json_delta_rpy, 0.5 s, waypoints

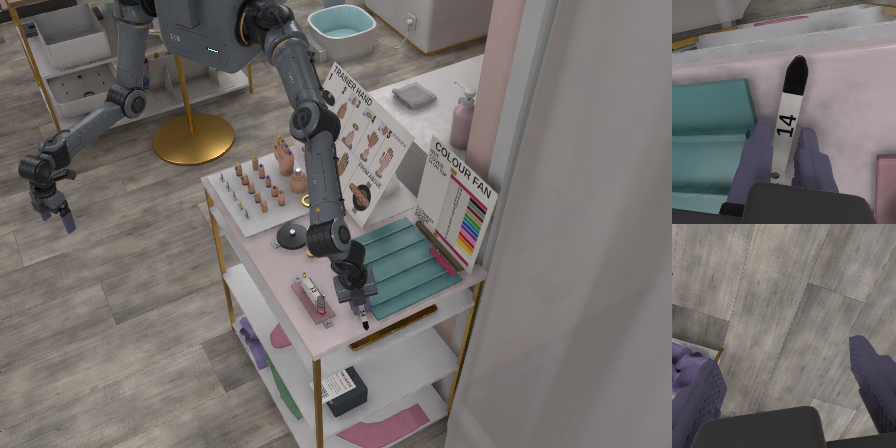R 526 -261 697, 0 0 -100, 0 -100 0, 94. L 414 714 796, -17 9 -98, 63 -76 -18, 20. Base. Camera 1297 1164 2097, -60 -36 -71, -51 86 0

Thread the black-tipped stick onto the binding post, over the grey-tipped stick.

{"right": {"position": {"x": -0.3, "y": 0.3, "z": -0.1}, "rotation": {"roll": 0.1, "pitch": 0.0, "yaw": 0.0}}, "left": {"position": {"x": -0.4, "y": 0.4, "z": -0.1}, "rotation": {"roll": 0.8, "pitch": 0.5, "yaw": 0.0}, "grip": 0.00}, "base": {"forward": 0.0, "left": 0.1, "turn_left": 0.0}}
